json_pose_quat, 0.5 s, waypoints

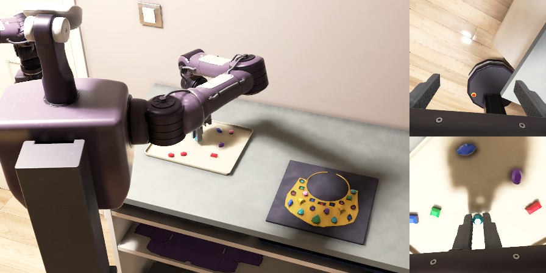R 510 -281 35, 0 0 -100, -81 -58 0, 14. L 477 194 200, 0 0 -100, 0 -100 0, 110. Base. Camera -1090 -348 1320, 78 2 -63, 0 -100 -3
{"right": {"position": [0.510, -0.281, 0.035], "rotation": [0.001, -0.890, 0.457, 0.000], "gripper": 0.014}, "left": {"position": [0.477, 0.194, 0.200], "rotation": [0.000, -1.000, 0.000, 0.001], "gripper": 0.110}, "base": [0.000, 0.000, 0.000]}

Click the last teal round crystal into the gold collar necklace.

{"right": {"position": [0.471, -0.344, 0.058], "rotation": [0.001, -0.878, 0.478, 0.000], "gripper": 0.000}, "left": {"rotation": [0.000, -1.000, 0.000, 0.000]}}
